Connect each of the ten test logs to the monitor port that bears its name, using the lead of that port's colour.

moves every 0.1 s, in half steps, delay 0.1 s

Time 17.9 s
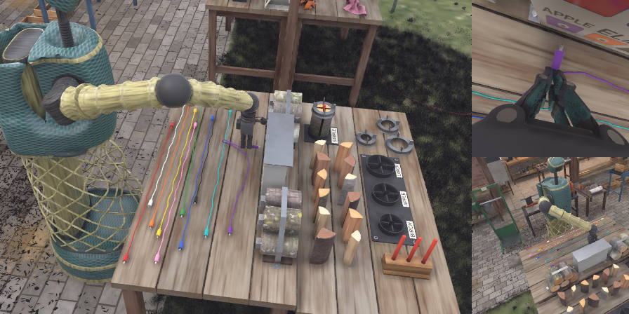C542 R527832641502600500491500400006e459710564

hold
hold
R507500504500504500500e504508501
R515498510500506500500
R518498510500504500500
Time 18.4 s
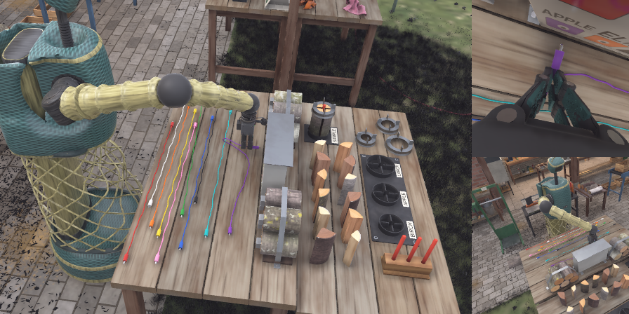C542 R529832642502600500489500401006e460711565

R516498506500502500500
R513498501
R514500499
R514500499
R513500501
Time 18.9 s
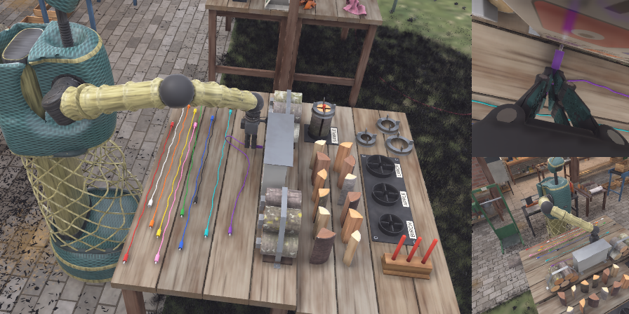C542 R533831643502600500488500401006e461713567

R513500501
R517500499
R518500498
R520498496
R515500498
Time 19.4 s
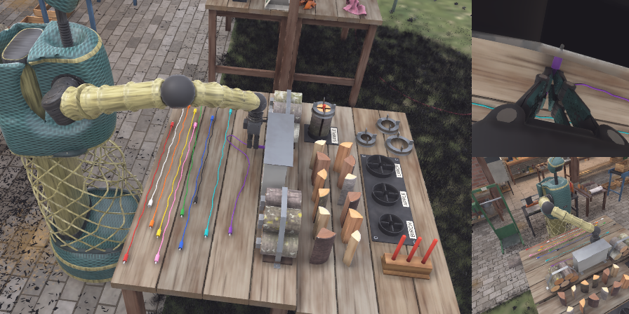C542 R535831643501600500488500401006e462714568

hold
hold
R507500498e497500495
R500500500501500496512e497500492
hold
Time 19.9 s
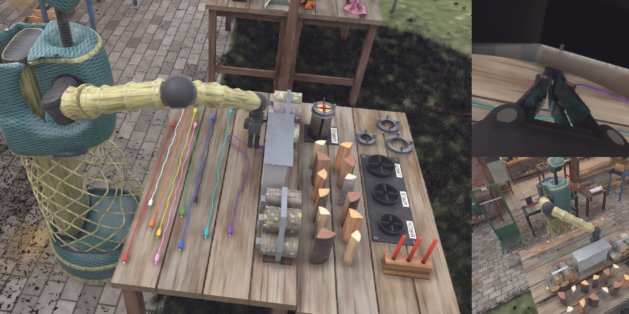C542 R535831643501600500488500401006e462714567

hold
R497500500
hold
R497498500
R497496500
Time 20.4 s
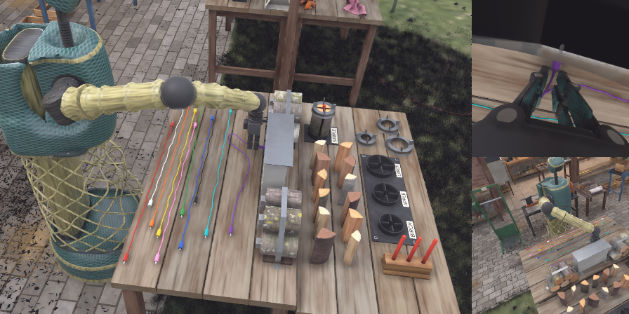C542 R535831643502600500488500401018e462714567

R489484501
R477470498500502500500
R465454479500510500500
R459448453499520501500e459454456
R461458417499536501500e451460435
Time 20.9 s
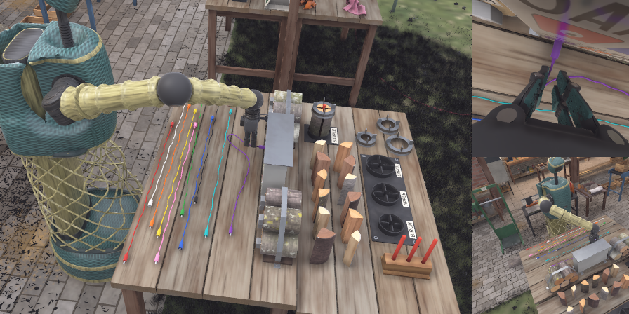C542 R529824639503600500483500402018e456705561

R470476387500550503540e446466425
R477490372500558503540e446474425
R483496369500560503540e446484428
R485498369499560501538e448488432
R487500368499560501500e448490435
